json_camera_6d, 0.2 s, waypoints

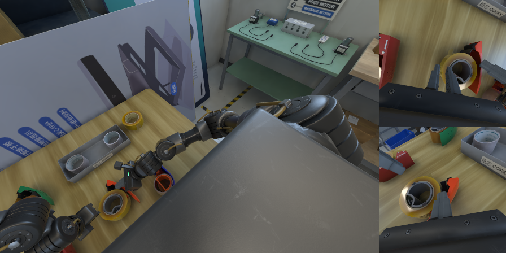R -307 255 658, -75 55 37, -30 -78 55, 0. L -365 333 564, -16 30 94, 66 -68 33, 15. Base. Camera 757, 0 -58 -82
{"right": {"position": [-0.307, 0.255, 0.658], "rotation": [-0.593, -0.294, -0.749, -0.305, -0.780, 0.547], "gripper": 0.000}, "left": {"position": [-0.365, 0.333, 0.564], "rotation": [-0.735, -0.673, 0.084, 0.658, -0.678, 0.328], "gripper": 0.015}, "base": [0.000, 0.000, 0.000]}

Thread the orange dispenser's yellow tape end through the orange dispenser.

{"right": {"position": [-0.305, 0.260, 0.667], "rotation": [-0.615, -0.279, -0.737, -0.306, -0.778, 0.549], "gripper": 0.000}, "left": {"position": [-0.368, 0.329, 0.571], "rotation": [-0.735, -0.669, 0.116, 0.663, -0.671, 0.332], "gripper": 0.015}, "base": [0.000, 0.000, 0.000]}
